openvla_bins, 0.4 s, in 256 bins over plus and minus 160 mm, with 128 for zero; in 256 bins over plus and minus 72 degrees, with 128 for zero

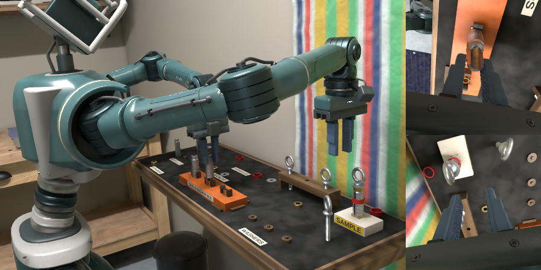R 302 29 901, 7 96 25, -88 18 -44, 30. L 22 68 1165, 9 96 25, 89 -19 42, 21. Base. Camera 484, -8 -96 -25

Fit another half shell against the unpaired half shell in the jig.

128 128 128 128 128 128 69 127 132 132 128 127 127 41 128 128 128
